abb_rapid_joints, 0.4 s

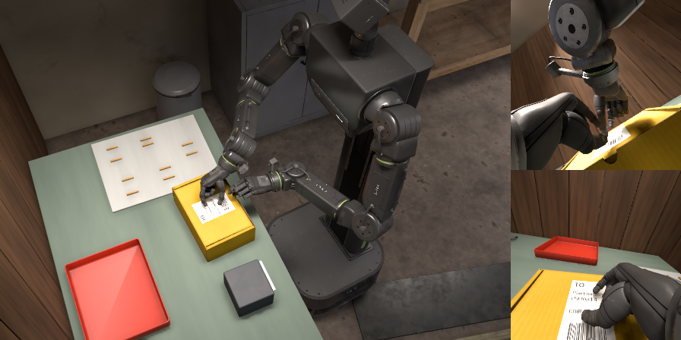R joints 23 22 -52 108 -4 -66 91, 515 -17 106, 23 48 -85, 94 -34 6, 19, tips 12 17 105, 13 61 105, 5 37 62, -8 33 55, -18 33 50. L joints 15 24 -76 104 -76 -67 106, 444 -12 118, 81 -19 -55, -57 -4 -82, 5, tips 13 -26 104, 13 -52 105, 5 -37 62, -8 -33 55, -18 -33 50. Torso joints 859. Base. Camera 867 813 1547, -30 -50 -82, -88 48 3
T_ROB_R: MoveAbsJ [22.7,22.3,-52.4,107.7,-3.7,-65.9,90.5], vmax, fine, tool0;
T_ROB_R: g_MoveTo 18.5;
T_ROB_R: Set_thumb [12.2,17.4,104.7];
T_ROB_R: Set_index [12.5,60.6,104.9];
T_ROB_R: Set_middle [5.5,36.6,62.1];
T_ROB_R: Set_ring [-8.0,33.4,55.3];
T_ROB_R: Set_little [-18.1,32.6,49.9];
T_ROB_L: MoveAbsJ [14.9,23.9,-75.5,104.0,-75.8,-67.2,105.8], vmax, fine, tool0;
T_ROB_L: g_MoveTo 5.3;
T_ROB_L: Set_thumb [12.9,-26.5,104.2];
T_ROB_L: Set_index [13.2,-52.0,105.3];
T_ROB_L: Set_middle [5.4,-36.7,62.3];
T_ROB_L: Set_ring [-7.9,-33.4,55.2];
T_ROB_L: Set_little [-17.6,-32.8,49.6];
Set_torso [858.5];
Set_base [0.0,0.0,0.0];

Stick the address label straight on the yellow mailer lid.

T_ROB_R: MoveAbsJ [23.6,22.3,-51.8,109.5,-2.5,-68.2,89.6], vmax, fine, tool0;
T_ROB_R: g_MoveTo 18.0;
T_ROB_R: Set_thumb [12.2,18.4,104.7];
T_ROB_R: Set_index [12.4,60.6,104.9];
T_ROB_R: Set_middle [4.7,36.6,62.1];
T_ROB_R: Set_ring [-8.0,33.6,55.4];
T_ROB_R: Set_little [-18.0,32.6,49.5];
T_ROB_L: g_MoveTo 5.2;
T_ROB_L: Set_thumb [12.5,-26.0,104.7];
T_ROB_L: Set_index [12.9,-51.5,105.4];
T_ROB_L: Set_ring [-8.0,-33.6,54.9];
T_ROB_L: Set_little [-17.4,-32.9,49.6];
Set_base [0.0,0.2,0.0];
